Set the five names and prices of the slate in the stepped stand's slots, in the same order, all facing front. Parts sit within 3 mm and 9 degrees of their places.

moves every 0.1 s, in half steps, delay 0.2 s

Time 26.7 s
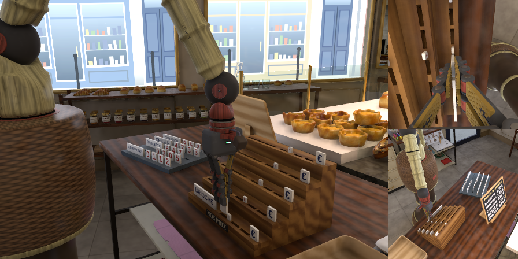C515 R515602444500600500412500452005e461443456

hold
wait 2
R496500502
R496504502
R496506502
R496508502
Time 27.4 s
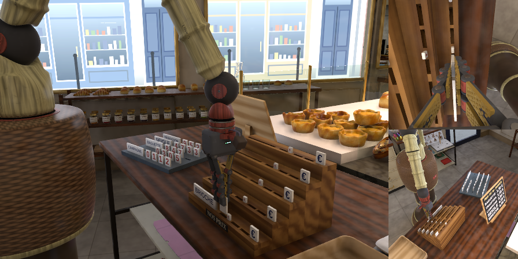C515 R515603445500600500412500452005e461444456

R498508502
R498508500
R498506500
R496508500
R496508502
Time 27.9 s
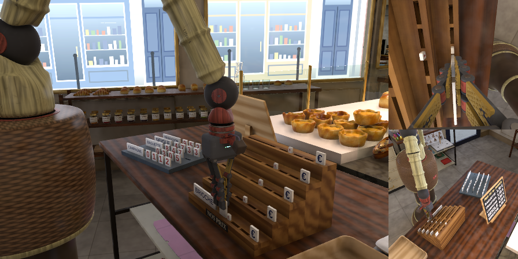C515 R515606445500600500412500452005e462446455

R496510500
R498506500
hold
hold
hold
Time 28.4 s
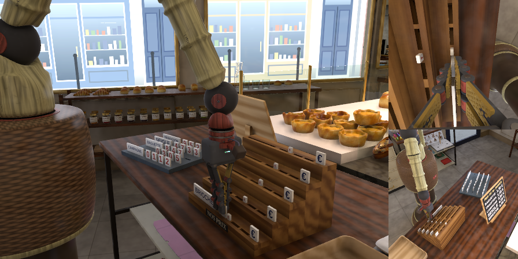C515 R515608445500600500412500452005e463448455

R496496502500500500515
hold
hold
R498496500
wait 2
R498494500
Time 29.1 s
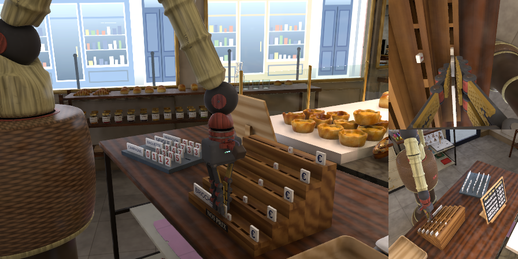C515 R514608445500600500412500452013e463448455

R498482500
R498466502
R495442508
R492428521
R487434553500498500500
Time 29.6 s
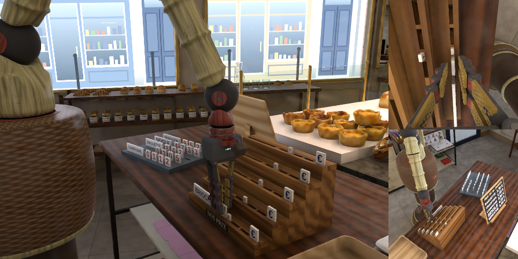C515 R515605445500600500412500452021e462445456

R483454585500496500500
R479468607
R480470615502496500500
R476474616502494500500
R474478616502494500500
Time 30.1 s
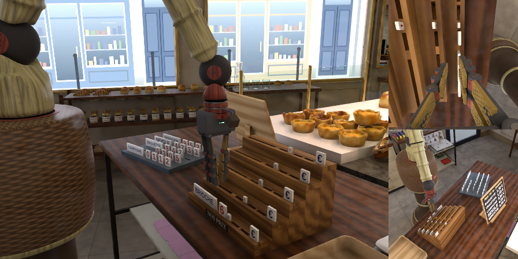C515 R511592463500600499413500450021e454433469

R474484616502494500500
R476492618502494502500
R478500621502494502500
R478504621502494500500
R476508620502494500500
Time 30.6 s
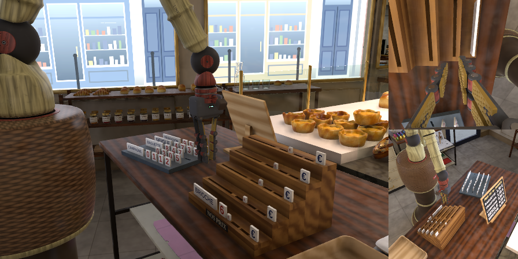C515 R506588489500600499416500446021e450430482

R476510618502492500500
R476512618502492500500
R476514618502492500500
R476514618502494500500
R476514618504494500500
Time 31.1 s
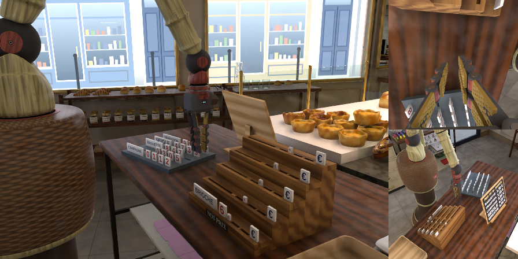C515 R500591522500600499419499441021e448433503

R476512618504494500500
R478512617502494500500
R478512619502494500500
R478512617502494500500
R478512617502494500500
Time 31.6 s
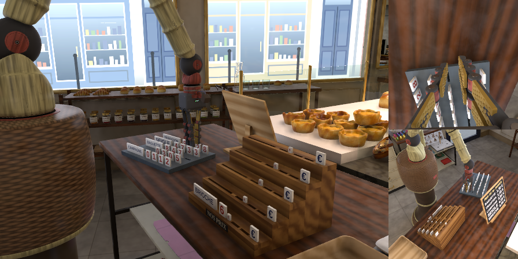C515 R495594549500600499422499437021e446438516

R478512617502494500500
R476512616504494500500
R478512615504494500500
R481514609
R482516597502496500500
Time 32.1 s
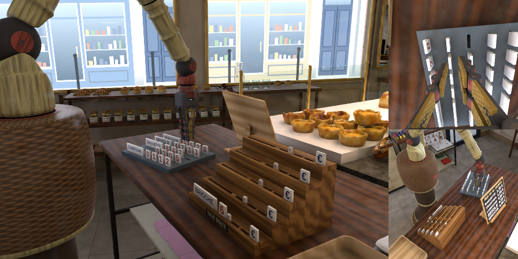C515 R489599582500600499426499433021e441449536

R486516571
R492514544
R497506516
hold
R498496496
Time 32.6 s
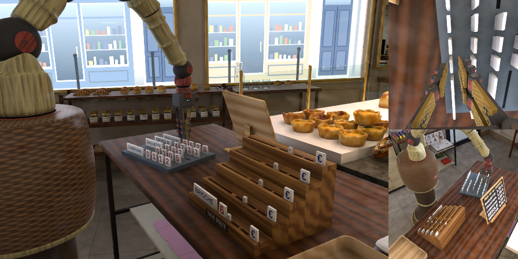C515 R486603602500600499427499431021e440457545

hold
hold
R500498498
hold
R503496494
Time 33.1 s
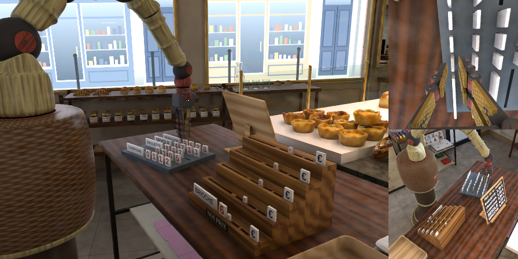C515 R485604602500600500427500431021e440457545

hold
R501496494
hold
hold
hold
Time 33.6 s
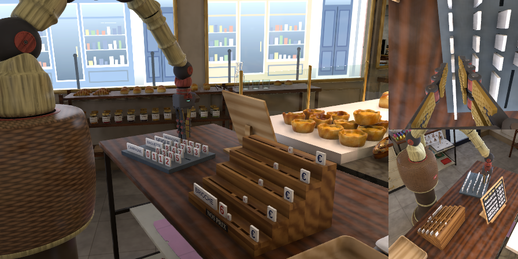C515 R486604601500600500427500431021e440457545

R500508498
R502522496
R502534496
R502532498
R500520498
hold
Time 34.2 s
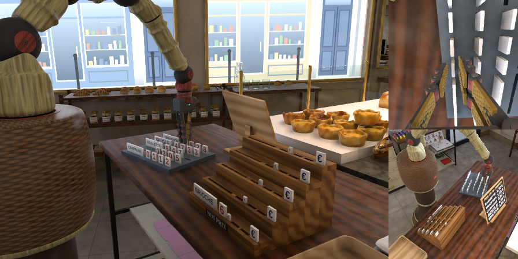C515 R486610601500600500427500431021e441462547

hold
hold
hold
hold
R498496498500498500479
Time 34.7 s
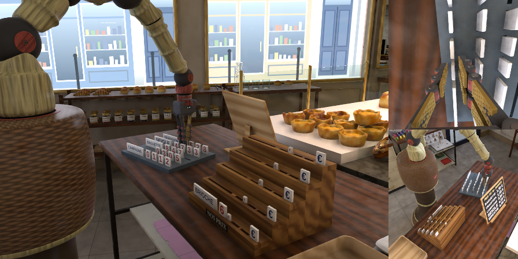C515 R486611601500600500427500431021e441462547

hold
R498496496
hold
hold
hold
hold
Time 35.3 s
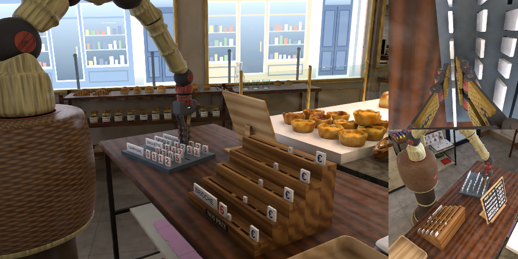C515 R486611601500600500428500431006e441462547

hold
hold
hold
R500494498
R500482498
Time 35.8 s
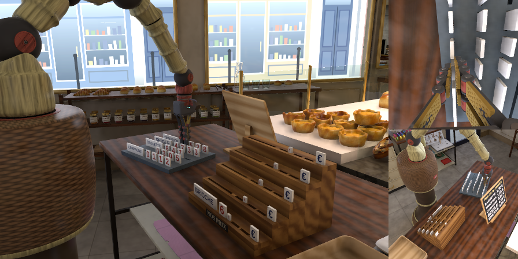C515 R486611601500600500428500431005e441462547

R500466498
R498436496
R499416492
R504418476500502500500
R508436455
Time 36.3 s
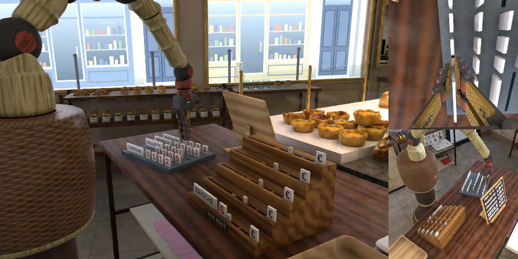C515 R486600601500600500428500431005e439454544

R514462425
R522476402500504500500
R524484386
R524484384500504500500
R522484383498504500500
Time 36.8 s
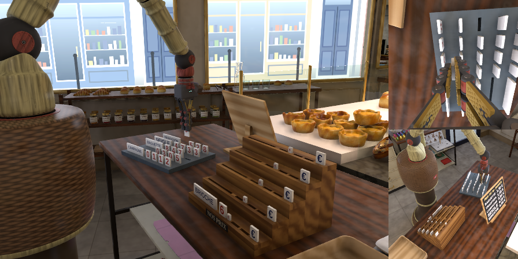C515 R490591585500600501426501432005e439444535

R522486385498506500500
R524486386
R524486386498504500500
R524484384498506500500
R524484384498506500500
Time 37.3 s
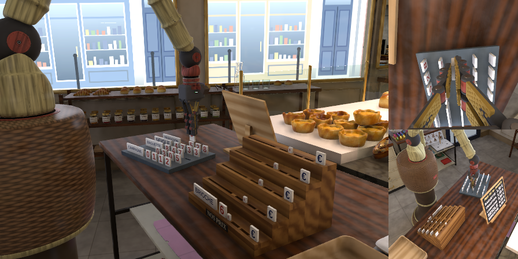C515 R496588553500600501424501435005e443435516

R524484384498506500500
R524486384498506500500
R524486384498506500500
R524484386498506500500
R522486385498506500500
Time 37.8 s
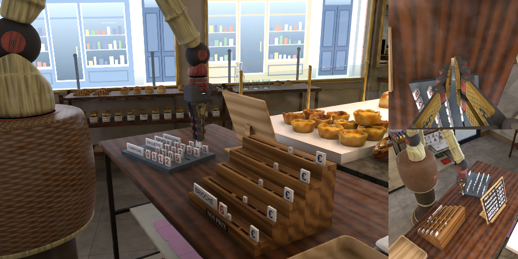C515 R502585524500600501420500439005e446430500

R524486386498506500500
R524486386498506500500
R524488386498506498500
R522498385498506498500
R522508387498506500500
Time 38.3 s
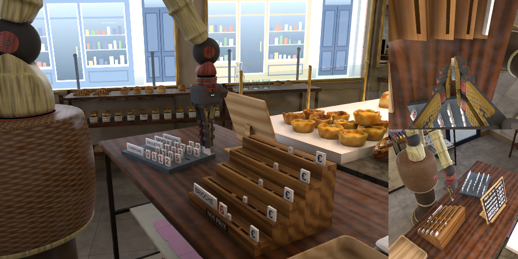C515 R508582496500600501417500444005e448427484

R522514387498506500500
R524516388496506500500
R524516388
R522518387498504500500
R522518387498504498500
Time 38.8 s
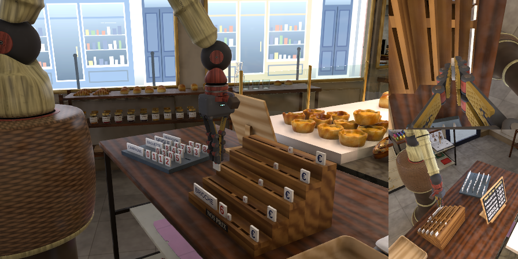C515 R514586467499600501415500448005e453431469

R522518387498506498500
R523518390
R521522393498504500500
R517538415
R511552441
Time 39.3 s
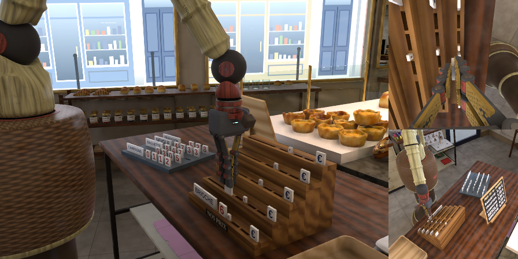C515 R520591439500600501413500451005e458438453

R504552472
R501538490
R498518502
hold
hold
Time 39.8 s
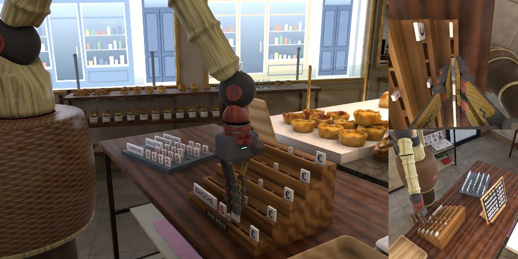C515 R522602431500600500413500451005e463447448

hold
hold
hold
hold
R496496504
hold
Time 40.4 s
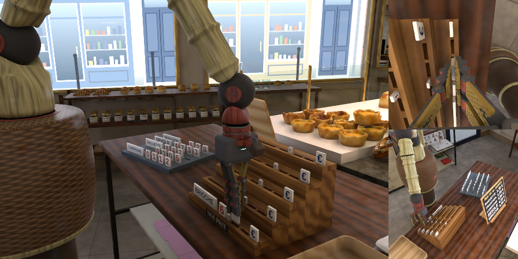C515 R522602431500600500413500451005e463447448

hold
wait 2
R498500500
R498504500
R496508500
R496508500
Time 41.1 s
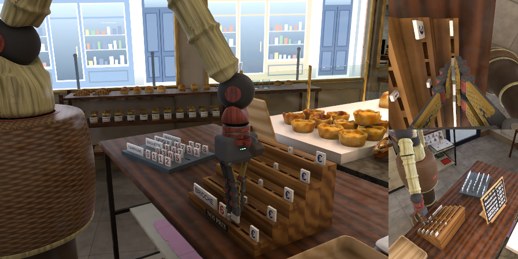C515 R522603431500600500413500451005e463448448

R496508500
R498508500
R498508500
R496508502
R496508502
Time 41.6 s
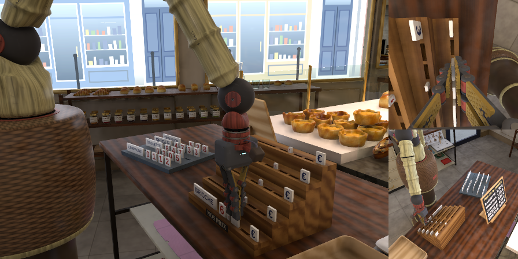C515 R522605431500600500413500451005e464449448

R496508502
R498504500
hold
hold
hold
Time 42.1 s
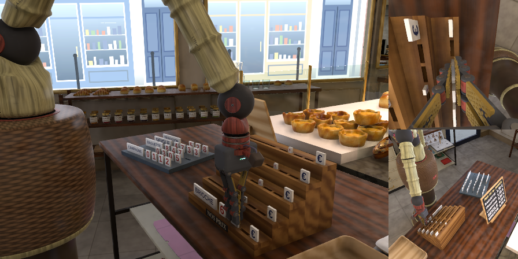C515 R522608431500600500413500451005e465451448

hold
hold
R498496500500500500515
hold
hold
hold
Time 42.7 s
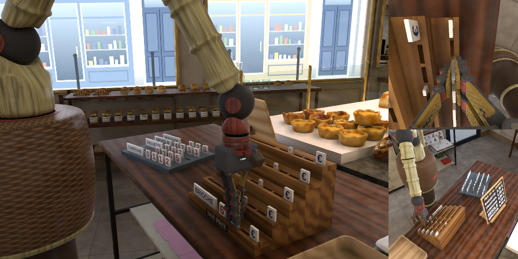C515 R522608431500600500413500451005e465451448

hold
hold
hold
hold
R496490502
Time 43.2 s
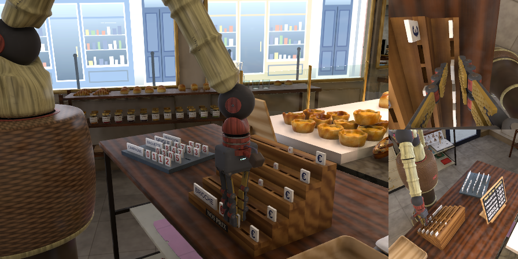C515 R522608431500600500413500451021e465451447

R496478502
R496458504
R495436508
R490428523
R477440552500498500500
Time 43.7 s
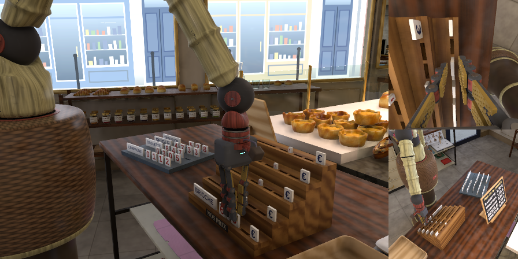C515 R522601432500600500413500451021e462446449

R465464581
R459484599500496500500
R459496605500494500500
R457504607502494502500
R459504607502494500500
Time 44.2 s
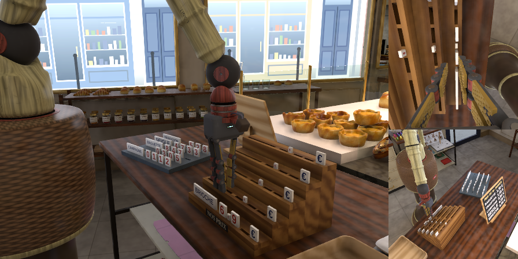C515 R515593449500600499414500449021e457437458

R457504607502494500500
R457504607502494500500
R457504607502492500500
R457506607502492500500
R459506607502492500500
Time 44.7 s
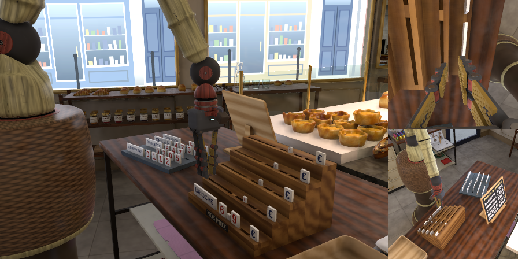C515 R504595478500600499417500444021e453434476

R459506607502494500500
R459504607502494500500
R457504607502492500500
R457504607502492500500
R457504607502492500500
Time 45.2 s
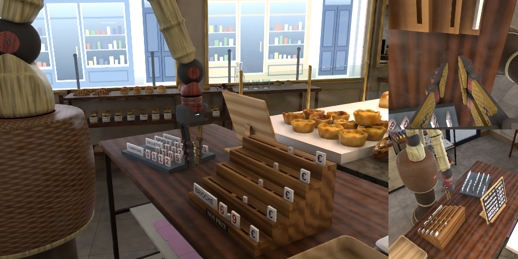C515 R494597505500600499421500439021e449433492

R457504607502494502500
R459504607502494502500
R459504607502494500500
R459506607502494500500
R459506607504494500500
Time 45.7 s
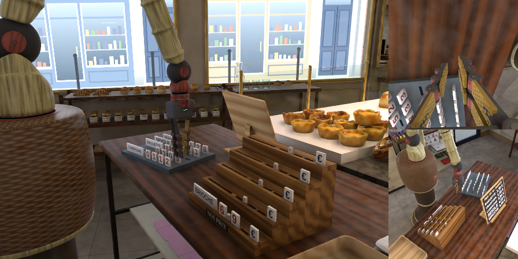C515 R483599532500600499424499435021e443435509

R461506603504494500500
R462510595
R469512580502496502500
R479512554
R491510529
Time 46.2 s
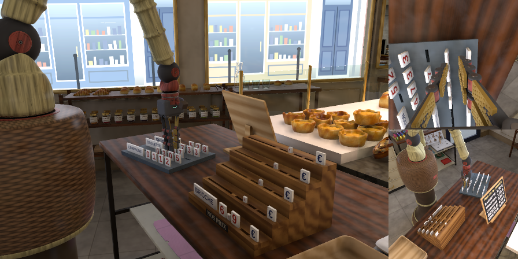C515 R474602557500600499427500431021e437439524

hold
hold
hold
hold
hold
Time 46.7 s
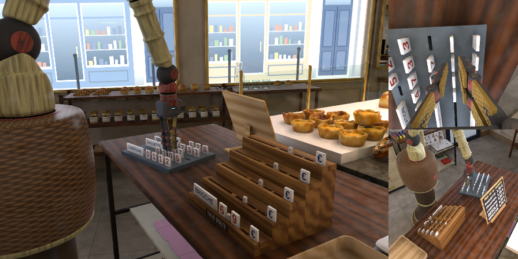C515 R473603561500600500428500431021e437441527

hold
hold
R500498496
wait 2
R500496496
hold
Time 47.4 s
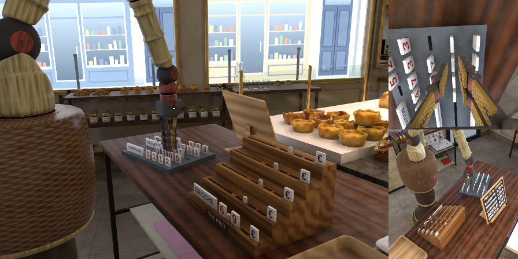C515 R473603561500600500428500431021e437441527

hold
R498508498
R498520498
R498532498
R500532498
R500522498
hold
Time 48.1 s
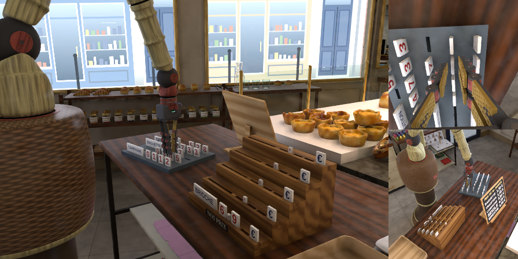C515 R473608561499600500428499431021e439445529

hold
hold
hold
R498496498500500500479
hold
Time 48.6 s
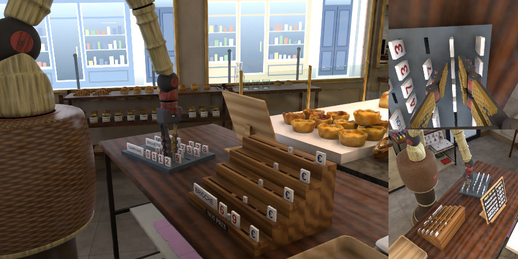C515 R473610561500600500428500431021e440446529

hold
R500498496
hold
hold
hold
hold
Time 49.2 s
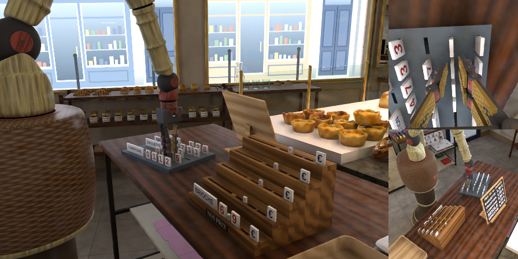C515 R473611561500600500428499431021e440446529

hold
hold
hold
hold
hold
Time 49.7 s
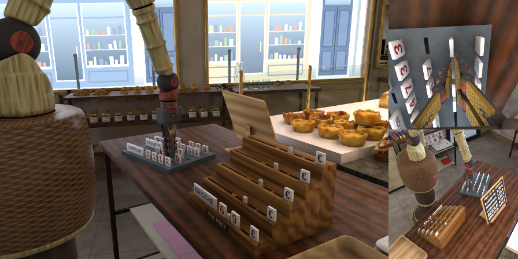C515 R473611561500600500428499431006e440446529

hold
R500490498
R500476498
R500454498
R498428496
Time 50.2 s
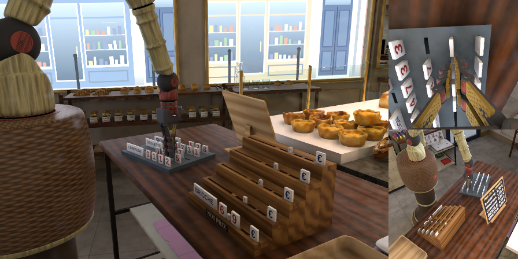C515 R473609561500600500428499431005e439445529

R503416488
R509426471
R519452445500502500500
R531476418500504500500
R541488399500504500500
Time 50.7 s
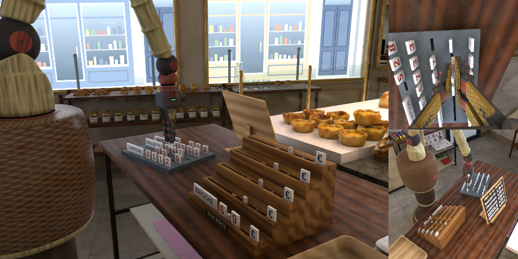C515 R474594557500600500428500431005e434434522

R544494387498504500500
R542494387498506500500
R540496387498506500500
R542494387498506498500
R544494387498506498500
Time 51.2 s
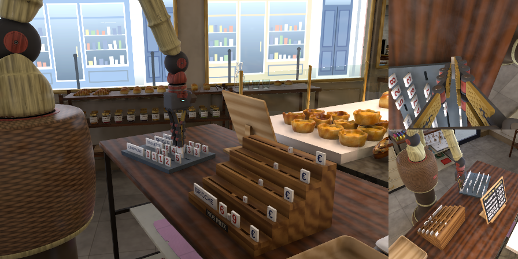C515 R485591529499600501424500435005e441430505

R542494387498508498500
R542494389498508500500
R542494389498506500500
R542496389498506500500
R542496389498508498500
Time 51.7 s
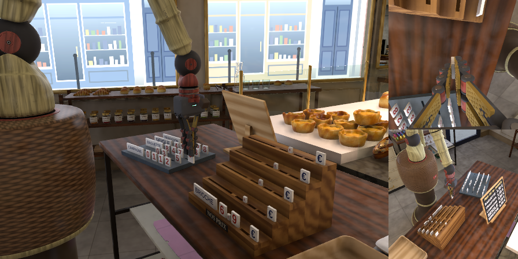C515 R496590501500600501421500439005e446429488

R542496389496508498500
R542496389496506500500
R540496389498506500500
R542496389498506500500
R542496389498508498500
